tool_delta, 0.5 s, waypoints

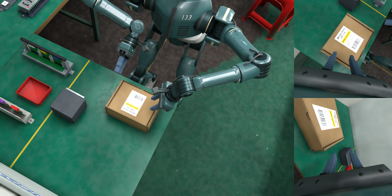R -59 1013 623, -37 48 -80, -21 -88 -43, 40. L 101 1022 467, -49 87 5, 10 0 99, 40. Base. Camera 1173, 6 90 43, 100 -7 0

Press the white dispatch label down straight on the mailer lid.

R500499500500499500500 L475476477501500501500 B500500500
